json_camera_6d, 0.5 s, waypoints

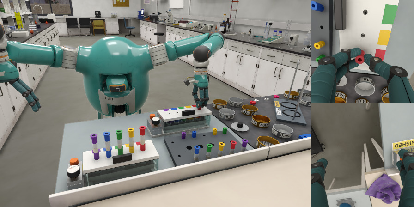R -457 12 668, 0 91 41, 99 -6 14, 126, tips 0 -75 146, 12 74 147, -12 74 147. L 208 3 996, 3 93 36, -35 -33 87, 4, tips 0 10 144, 12 -10 146, -12 -12 145. Camera 527, 1 -91 -41
{"right": {"position": [-0.457, 0.012, 0.668], "rotation": [-0.149, -0.404, 0.902, 0.989, -0.060, 0.137], "gripper": 0.126, "thumb": [0.000, -0.075, 0.146], "index": [0.012, 0.074, 0.147], "middle": [-0.012, 0.074, 0.147]}, "left": {"position": [0.208, 0.003, 0.996], "rotation": [-0.935, 0.153, -0.320, -0.353, -0.332, 0.875], "gripper": 0.004, "thumb": [0.000, 0.010, 0.144], "index": [0.012, -0.010, 0.146], "middle": [-0.012, -0.012, 0.145]}}

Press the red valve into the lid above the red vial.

{"right": {"position": [-0.457, 0.012, 0.668], "rotation": [-0.149, -0.405, 0.902, 0.989, -0.060, 0.137], "gripper": 0.126, "thumb": [0.000, -0.075, 0.146], "index": [0.012, 0.074, 0.147], "middle": [-0.012, 0.074, 0.147]}, "left": {"position": [0.208, 0.006, 0.998], "rotation": [-0.935, 0.156, -0.318, -0.353, -0.339, 0.872], "gripper": 0.014, "thumb": [0.000, 0.016, 0.144], "index": [0.012, -0.015, 0.146], "middle": [-0.012, -0.018, 0.146]}}
